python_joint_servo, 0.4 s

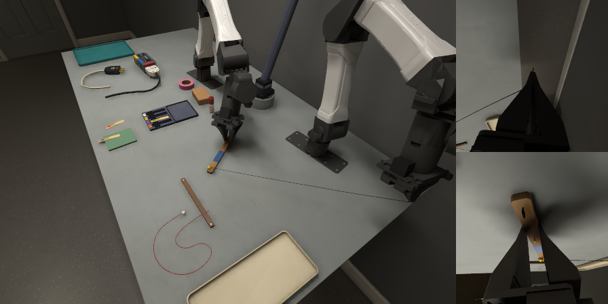R joints 67 27 96 36 107 38, 249 90 864, 40 20 -90, -45 89 0, 17. L joints -67 -16 123 56 87 -87, 133 563 959, 17 25 -95, 31 90 29, 0. Camera 624 506 1381, -46 -52 -72, -76 65 2
right.servo_j([1.172, 0.476, 1.677, 0.626, 1.862, 0.655])
right.gripper.move(0.017)
left.servo_j([-1.178, -0.274, 2.138, 0.979, 1.510, -1.512])
left.gripper.move(0.000)

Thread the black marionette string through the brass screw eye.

right.gripper.move(0.013)
left.servo_j([-1.179, -0.274, 2.138, 0.978, 1.509, -1.517])
